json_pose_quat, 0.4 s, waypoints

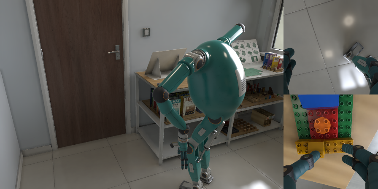R 198 -622 849, 0 1 -100, -17 -99 -1, 39, tips 0 -28 146, 12 28 146, -12 29 146. L -9 395 521, 0 -1 -100, 67 -75 1, 126, tips 0 75 145, 12 -74 147, -12 -74 147. Base. Camera -527 1525 1480, 56 -74 -38, -80 -60 0
{"right": {"position": [0.198, -0.622, 0.849], "rotation": [0.007, -0.996, 0.086, 0.000], "gripper": 0.039, "thumb": [0.000, -0.028, 0.146], "index": [0.012, 0.028, 0.146], "middle": [-0.012, 0.029, 0.146]}, "left": {"position": [-0.009, 0.395, 0.521], "rotation": [0.005, 0.934, 0.356, -0.001], "gripper": 0.126, "thumb": [0.000, 0.075, 0.145], "index": [0.012, -0.074, 0.147], "middle": [-0.012, -0.074, 0.147]}, "base": [0.000, 0.000, 0.000]}

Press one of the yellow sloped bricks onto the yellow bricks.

{"right": {"position": [0.197, -0.622, 0.870], "rotation": [0.000, -0.996, 0.084, -0.003], "gripper": 0.045, "thumb": [0.000, -0.032, 0.146]}, "left": {"position": [-0.008, 0.395, 0.521], "rotation": [0.005, 0.934, 0.356, 0.000]}}
